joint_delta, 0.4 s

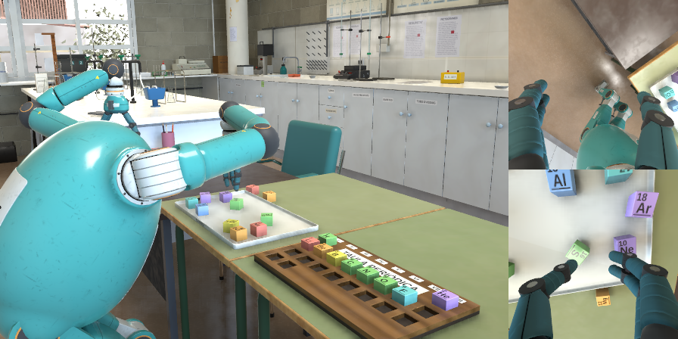R joints 127 19 -67 74 91 -99 5, 486 127 840, 0 -1 -100, 22 98 -1, 45, tips 0 -32 146, 12 30 147, -12 31 147. L joints 128 146 -61 127 -56 116 -28, 221 462 979, -1 1 -100, 69 -72 -1, 126, tips 0 75 145, 12 -74 147, -12 -74 147. Torso joints 298. Base. Camera -268 -1229 1251, 51 83 -23, 85 -53 -2

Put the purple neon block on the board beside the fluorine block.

R529378489321479521370499t500500500i500500500m500500500 L500500499500500499500500 B500500500
